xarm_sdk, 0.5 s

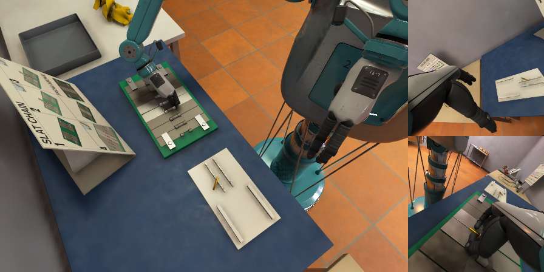R 240 -512 14, -19 10 -98, 41 91 1, 6, tips 19 30 106, 18 58 108, 7 44 65. L 341 -58 322, 0 0 -100, -100 0 0, 96, tips 15 12 123, 21 -106 124, 4 -106 125. Base. Camera 644 -133 702, -42 -26 -87, -50 87 -2
right.set_servo_cartesian([239.7, -512.3, 13.7, 179.3, -12.1, 156.0])
right.set_gripper_position(56)
right.move_thumb(18.8, 29.6, 106.0)
right.move_index(18.4, 57.7, 107.8)
right.move_middle(6.7, 44.0, 64.8)
left.set_servo_cartesian([341.2, -57.6, 321.6, 180.0, 0.0, -90.0])
left.set_gripper_position(850)
left.move_thumb(15.2, 12.0, 123.1)
left.move_index(21.2, -105.7, 124.2)
left.move_middle(4.1, -106.2, 125.3)
base.move(0.0, 0.0, 0.0)

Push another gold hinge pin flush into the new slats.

right.set_servo_cartesian([211.8, -506.1, 14.9, 179.8, -12.3, 149.5])
right.set_gripper_position(39)
right.move_thumb(17.9, 33.3, 105.2)
right.move_index(18.3, 60.3, 107.8)
right.move_middle(6.7, 43.5, 70.4)
left.set_servo_cartesian([341.4, -57.8, 321.5, 180.0, 0.1, -90.0])
